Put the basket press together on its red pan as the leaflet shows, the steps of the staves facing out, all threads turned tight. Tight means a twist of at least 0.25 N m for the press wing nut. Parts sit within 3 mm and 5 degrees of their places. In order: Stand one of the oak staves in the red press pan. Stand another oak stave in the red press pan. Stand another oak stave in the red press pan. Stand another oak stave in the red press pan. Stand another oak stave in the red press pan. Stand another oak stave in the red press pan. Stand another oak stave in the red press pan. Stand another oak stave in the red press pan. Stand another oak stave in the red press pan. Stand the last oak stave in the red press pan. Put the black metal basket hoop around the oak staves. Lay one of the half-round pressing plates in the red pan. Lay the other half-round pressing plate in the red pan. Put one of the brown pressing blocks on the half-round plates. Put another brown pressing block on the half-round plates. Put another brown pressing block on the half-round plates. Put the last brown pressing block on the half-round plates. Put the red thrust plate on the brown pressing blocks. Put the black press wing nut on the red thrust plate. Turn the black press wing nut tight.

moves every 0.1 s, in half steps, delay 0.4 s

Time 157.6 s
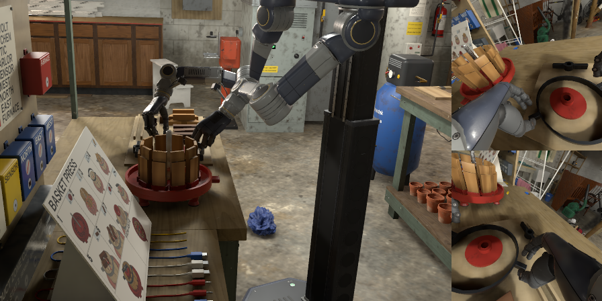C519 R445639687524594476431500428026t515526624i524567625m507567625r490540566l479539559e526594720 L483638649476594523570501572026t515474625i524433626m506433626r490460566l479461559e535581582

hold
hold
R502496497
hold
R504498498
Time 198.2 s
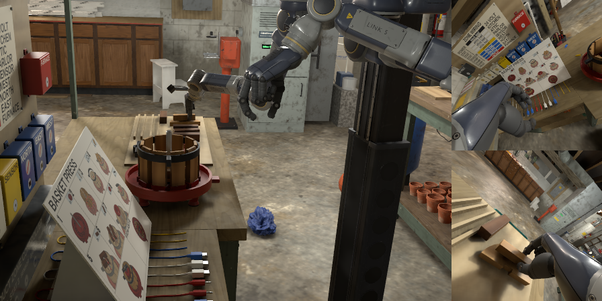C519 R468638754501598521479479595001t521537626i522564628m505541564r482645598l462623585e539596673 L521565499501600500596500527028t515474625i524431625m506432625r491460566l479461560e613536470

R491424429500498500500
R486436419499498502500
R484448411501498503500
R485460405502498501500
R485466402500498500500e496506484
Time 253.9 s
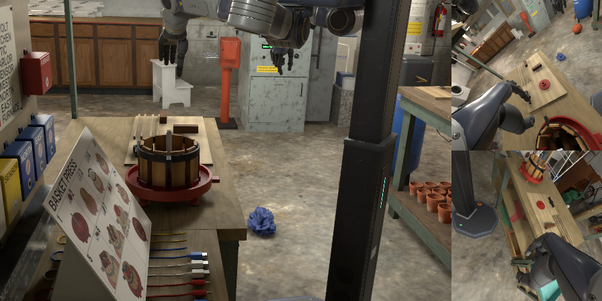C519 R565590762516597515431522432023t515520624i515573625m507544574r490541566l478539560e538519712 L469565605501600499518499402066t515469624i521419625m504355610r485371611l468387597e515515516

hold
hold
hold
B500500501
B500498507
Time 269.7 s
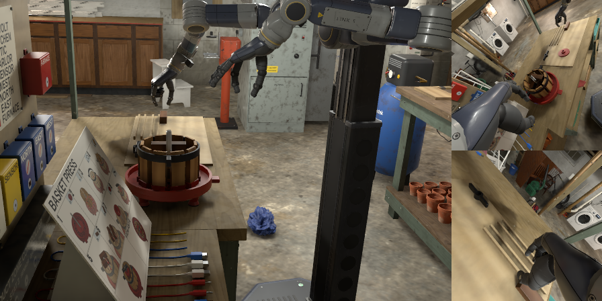C519 R440625745501600500407501464021t515522624i515572625m507543574r490540566l479539559e477537697 L516565549501600500586499450066t515469624i521419625m504355610r485371611l468387597e613522524

R497536543501510503500
R500524519502506501500
hold
hold
hold
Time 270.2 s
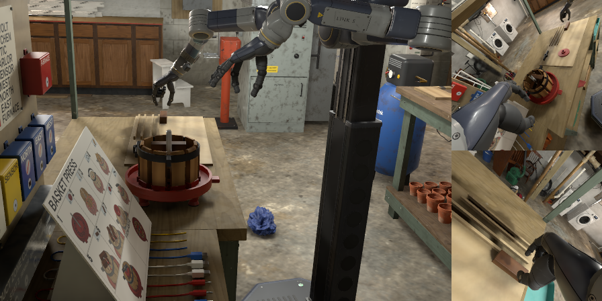C519 R438633769498600498401497483021t515522624i515572625m507543574r490540566l479539559e482546716 L516565549501600500586499450066t515469624i521419625m504355610r485371611l468387597e613522524

R503500499
R502500501
R503508499
R504522498502498501500
R505532496
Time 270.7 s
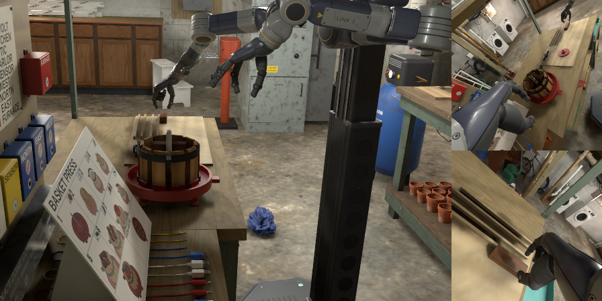C519 R438635770497600499401497485021t515522624i515572625m507543574r490540566l479539559e482546716 L516565549501600500586499449066t515469624i521419625m504355610r485371611l468387597e613522524

R504530498
R503522499
hold
R503502499
hold
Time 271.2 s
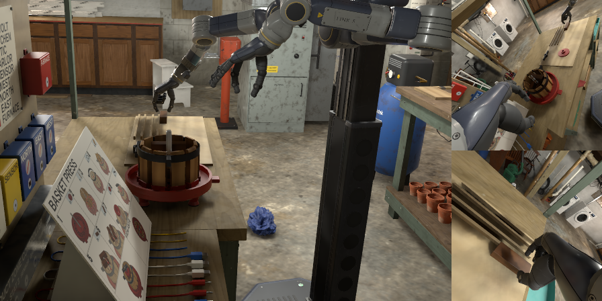C519 R438641770497600500401497484021t515522624i515572625m507543574r490540566l479539559e484550717 L516565549501600500586499449066t515469624i521419625m504355610r485371611l468387597e613522524

hold
hold
hold
R501498498
hold
hold
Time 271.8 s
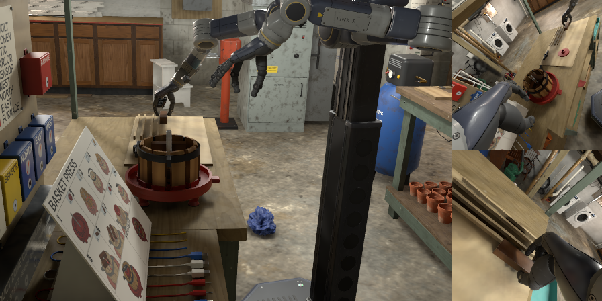C519 R438643770497600500401497484021t515522624i515572625m507543574r490540566l479539559e484551717 L516565549501600500586499449066t515469624i521419625m504355610r485371611l468387597e613522524

R503498499
hold
Rt500503500i500498500
Rt500504500i500497500
hold
Rt500500501i500497500
Rt500498500i500497500
Ri500497501
Ri500497501
Ri500496500
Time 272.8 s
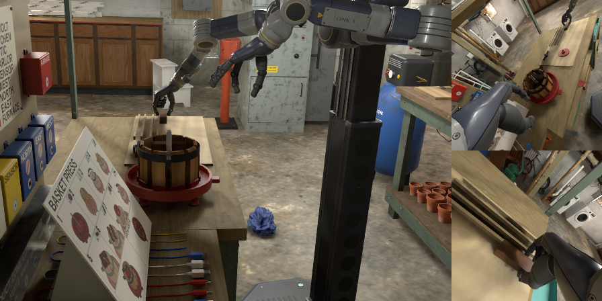C519 R438643770497600500401497484017t515524625i515569625m507543574r490540566l479539559e484551717 L516565549501600500586499449066t515469624i521419625m504355610r485371611l468387597e613522524

Ri500493500
Rt500503500i500496499
Rt501508499i501491498m499500499r500500498l500500499
Rt501512498i502487496m500500497r500500497l500500497
Rt501513497i502485495l501500497
Rt501513497i503484495m500500497r500500497
Rm500500497r500500497l501501498
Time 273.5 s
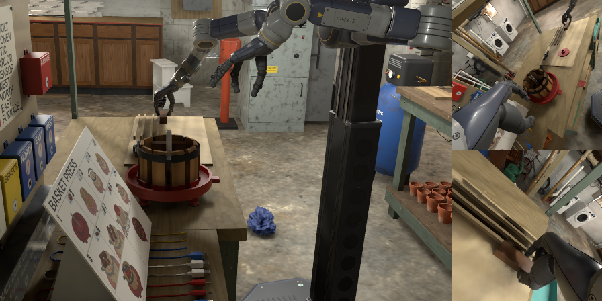C519 R438643769497600500401497484017t515523624i515566626m507543574r490540566l479539559e484551717 L516565549501600500586499449066t515469624i521419625m504355610r485371611l468387597e613522524

Rm500500497l500500498
R503494499m500500497r500500497l500500498
R503470499m500500497l500500498e490478497
R503444495500498500500m500500497r500500497l500501498e483458485
R504424474500494500500e476448467
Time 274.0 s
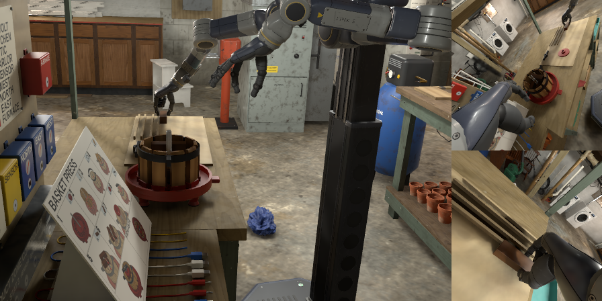C519 R438643770497600500401497484015t515525624i515566626m507544569r490540562l479540555e484551717 L516565549501600500586499449066t515469624i521419625m504355610r485371611l468387597e613522524

R507420450500488500500m500500497r500501498l500501498e474444447
R508436425500482500500e476454432
R510456406498478499500e482464426
R512470395498474499500m500501499r499501499l500501499e487470424
R512474395500474500500e492472420
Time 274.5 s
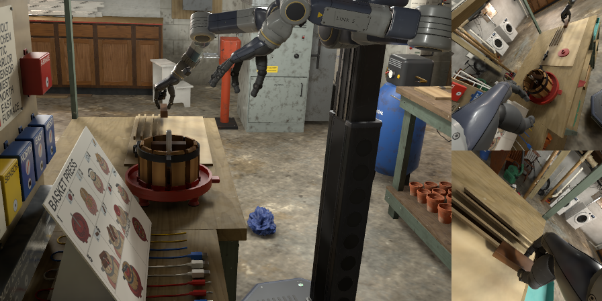C519 R439631766497600500402497481014t515525624i516565625m507544565r490540558l479540553e479540709 L516565549501600500586499449066t515469624i521419625m504355610r485371611l468387597e613522524

R512478395498474499500e498474419
R511476392498474499500r500502499e502476419
R510476394498474499500e509476419
R512478395498476499500e514476419
R512478395498476499500e519476423
